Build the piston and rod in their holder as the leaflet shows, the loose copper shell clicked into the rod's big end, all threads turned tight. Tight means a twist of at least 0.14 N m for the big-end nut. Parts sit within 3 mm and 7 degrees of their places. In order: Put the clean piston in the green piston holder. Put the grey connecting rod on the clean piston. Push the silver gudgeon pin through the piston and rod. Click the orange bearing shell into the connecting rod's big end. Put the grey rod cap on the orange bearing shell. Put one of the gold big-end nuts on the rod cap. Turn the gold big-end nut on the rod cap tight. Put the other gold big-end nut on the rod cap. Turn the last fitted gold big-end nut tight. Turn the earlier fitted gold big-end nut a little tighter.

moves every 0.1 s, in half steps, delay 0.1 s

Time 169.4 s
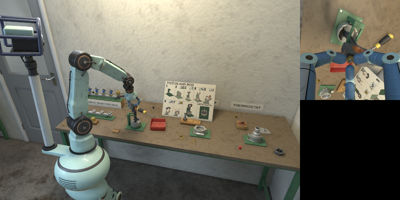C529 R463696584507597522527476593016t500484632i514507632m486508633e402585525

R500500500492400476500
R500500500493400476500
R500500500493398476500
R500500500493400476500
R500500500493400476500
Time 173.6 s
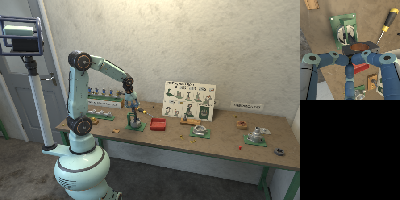C529 R463696584508597523584481551007t500489631i511505633m489506632e402585524

R500500500508600526500m513495491
R500500500507600524500
R500500500507602524500
R500500500508602524500
R502500501509600522500i486493488m512496492
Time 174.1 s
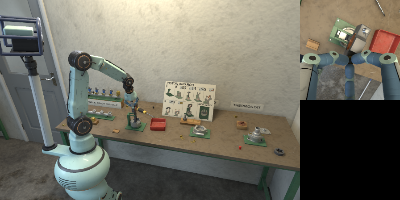C529 R463696584508597522591503458007t500489632i511505633m490505631e402585525

R500500500507600524500
R500500500507602524500
R500500500508600524500
R500500500508602524500
R500500500507602524500t500508494m512497493
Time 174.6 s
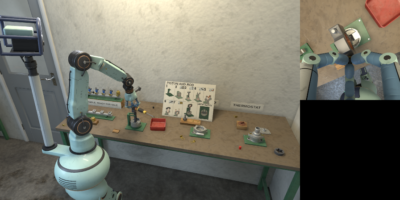C529 R463696584508597523516521404007t500488633i511505632m490505631e402585525

R500500500507600524500
R500500500508600524500
R500500500508600524500
R500500500505572517500
R500500500502530507500
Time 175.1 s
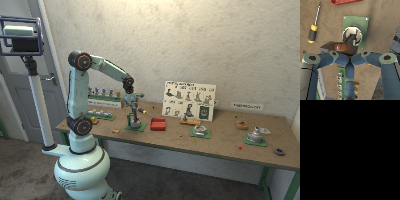C529 R463696584508597522429521433007t500488633i511505632m490505632e402585525

hold
Ri488494491m512497492
Rt500505496i492496494m508499495
Rt500502498i496498497m504500498
Rt500499500i501500500m499500500
R500498500t500497500i502501500m497501500
R501498498500498500500t500496500i504502500m496502500
R501500498498468493500i502502500
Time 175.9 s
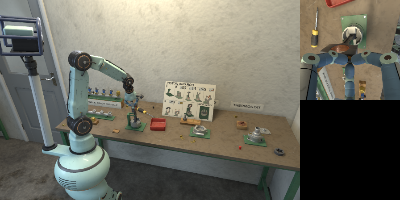C529 R463696584508597522424520438010t500486633i512505632m488506632e402585525

R500500500495428483500m499501500
R500500500493406478500i501501501
R500500500493400476500i501501501
R500500500493400476500
R500500500493400476500
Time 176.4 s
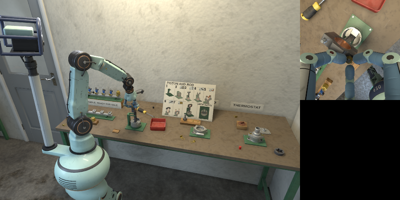C529 R463696584507597522489523403015t500484633i514507632m486508632e402585525

R500500500493398476500
R500500500493400476500
R500500500493400476500
R500500500493400476500
R500500500493398476500
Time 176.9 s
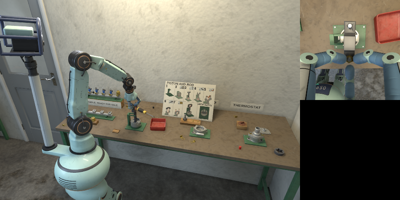C529 R463696584507597523577509436016t500484633i514507632m486508632e402585525

R500500500493398476500
R500500500493400476500
R500500500492400476500
R500500500492400476500
R500500500493398476500
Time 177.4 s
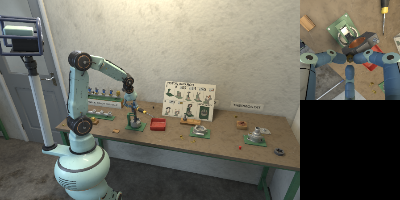C529 R463696584507597522595487527016t500484633i514507632m486508632e402585525

R500500500493398476500
R500500500493400476500
R500500500493400476500
R500500500493400476500
R500500500492398476500
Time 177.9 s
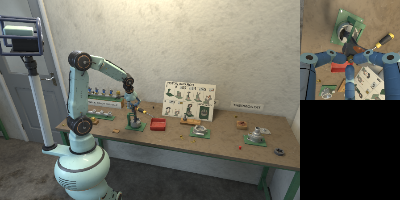C529 R463696584507597523528476593016t500484633i514507632m486508632e402585525

R500500500492400476500
R500500500493400476500
R500500500493398476500
R500500500493400476500
R500500500493400476500
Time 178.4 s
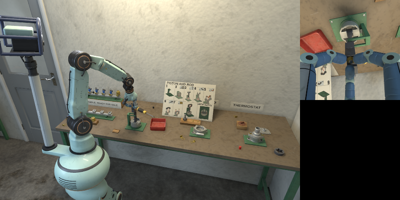C529 R463696584507597522436487576016t500484633i514507632m486508632e402585525

R500500500492398476500
R500500500493400476500
R500500500493400476500
R500500500493402476500
R500502500496430482500
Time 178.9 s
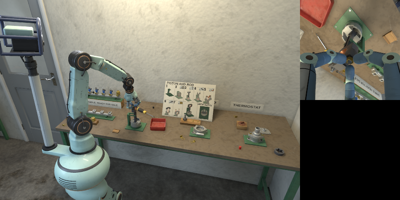C529 R463696584507597522401509491016t500484633i514507632m486508632e402585525

R500504500499470491500
hold
hold
Rt500503500i498499500m502499500
Rt500505500i496498500m504498500
Rt500505500i496498500
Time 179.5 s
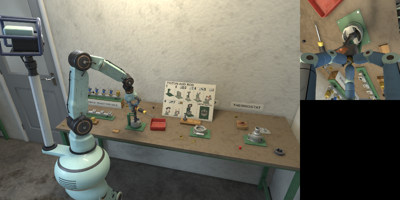C529 R463696584508597523406515469013t500485633i513507632m487507632e402585525

Rt500505500i496498500m500501500
Rt500499500i496498500
Rt500502497i497498497m504497497
Rt500505496i494496495m509494495
Rt500507495i493496494m510494494
Rt500508495m511494493
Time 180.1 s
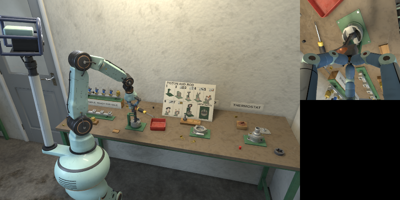C529 R463696584508597523406515469009t500487633i510505632m488507633e402585525

hold
hold
Ri492495494m511494493
hold
R500500500501530509500m511494492
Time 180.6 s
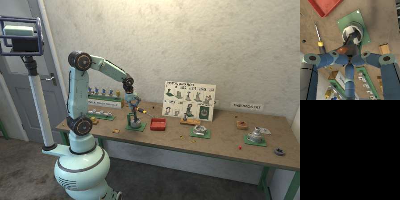C529 R463696584508597523406515469008t500488633i509506632m488506633e402585525

R500500500504572518500t500507495i493493493m511495492
R500500500507594522500i492493493m512495491
R500500500508600524500t500508494i491492492m513494490
R500500500508600524500t500509494i490491491m514493489
R502500501508602524500
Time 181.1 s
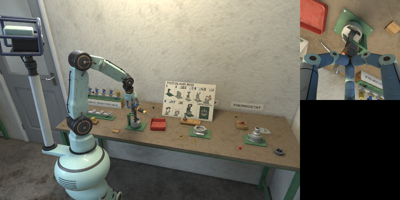C529 R463696584507597523405500532007t500489632i509507632m488506633e402585525

R500500500508600524500t500508495
R500500500508600524500m514493488
R500500500508602526500
R500502500506600525500
R500502500507600524500
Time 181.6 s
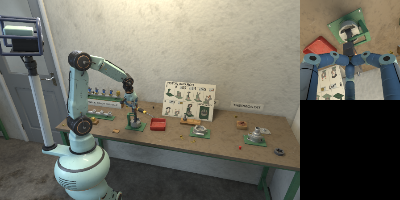C529 R463696584508597523474479594007t500489632i509506633m489506633e402585524

R500500500508602524500
R500500500508602524500
R500500500508602524500i488491489
R500500500508602524500
R500500500508600524500
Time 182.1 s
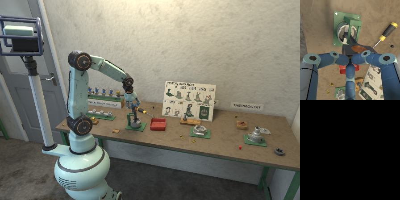C529 R463696584509597523566477572007t500489632i510506634m489507632e401585524

R500502500508600524500
R500500500508600524500t500508495i487492487m512493491
R500500500508600524500
R500502500508600524500
R501500498508600524500
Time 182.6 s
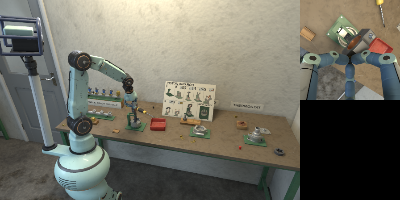C529 R463696584509597523599495484007t500489633i510505633m490506631e401585524

R501500498508602524500
R500500500507600524500m511495492
R500500500507600524500
R500500500508602524500
R500500500508602524500t500510492i487494489m511496493
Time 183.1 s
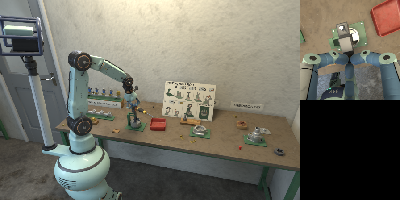C529 R463696584509597522543516411007t500488634i511504632m490505631e402585524

R500500500508600524500
R499500502508600524500
R500500500508600524500
R500500500508600524500
R500500500504570518500i487495491m511496493
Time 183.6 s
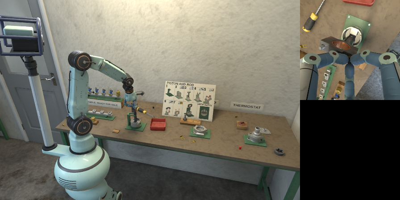C529 R463696584508597523448524418007t500488634i510504631m490505632e402585524

R500500500502528507500
Rt500509493i490496493m509497494
R500500500500500500500t500507494i492496495m508497496
Ri492497495m507498496
Rt500503498i496498498m503499498
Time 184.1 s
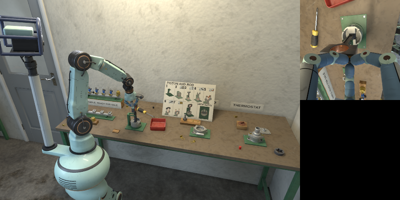C529 R463696584508597522424520439007t500488634i510504631m489506633e402585525

R501498503t500499500i501500500m499500500
Rt500497500i502501500m498501500
R500498500t500495500i504502500m496502500
R500498500498470493500t500495500m498502500
R500500500495428483500t500498499i502502501m499501500
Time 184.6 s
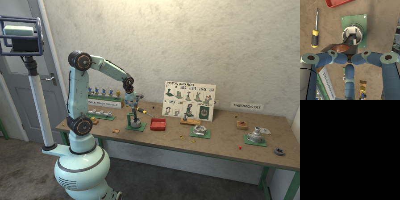C529 R463696584508597522425521437013t500485634i512505631m487507633e402585525

R500500500493404478500i501502501
R500500500492400476500
R500500500493400476500
R500500500493400476500
R500500500493400476500
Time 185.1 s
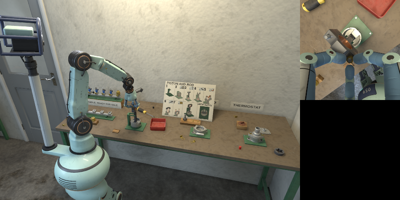C529 R463696584507597522508522403016t500483633i514508632m486507633e402585525

R500500500493400476500
R500500500492398476500
R500500500492400476500
R500500500493400476500
R500500500493398476500
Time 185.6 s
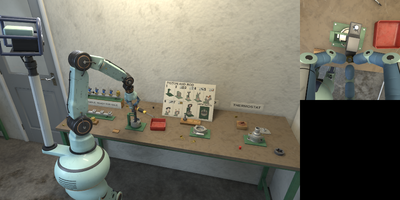C529 R463696584508597522587504451016t500483633i514508632m486507633e402585525

R500500500493398476500
R500500500493400476500
R500500500492400476500
R500500500492400476500
R500500500493400476500
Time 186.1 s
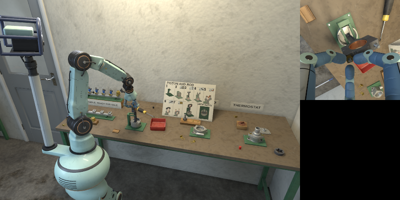C529 R463696584508597522588483543016t500483633i514508632m486507633e402585524

R500500500493398476500
R500500500492398476500
R500500500492400476500
R500500500493400476500
R500500500493398476500
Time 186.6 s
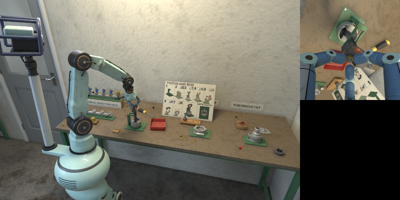C529 R463696584508597523510477597016t500483633i514508632m486507633e402585524

R500500500492400476500
R500500500492402476500
R500500500493398476500
R500500500493398476500
R500500500492400476500
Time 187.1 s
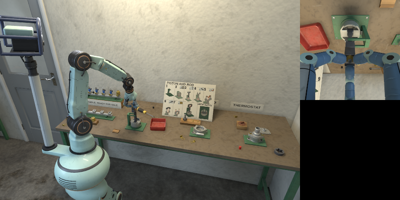C529 R463696584507597523422491562016t500483633i514508632m486507633e402585525

R500500500492400476500
R500502500493398476500
R500502500493402476500
R501502498495430483500
R500502500498472493500
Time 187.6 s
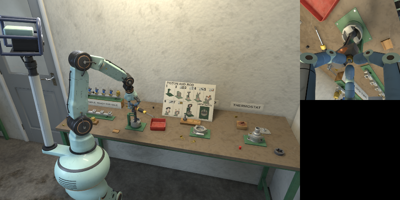C529 R463696584507597522404513476016t500483633i514508632m486507633e402585525

R500502500
R500500500500500500500
hold
R500500500
Rt500503500i498499501m502499500
Rt500505500i496498501m504498500
Rt500505500i496498500m504498500
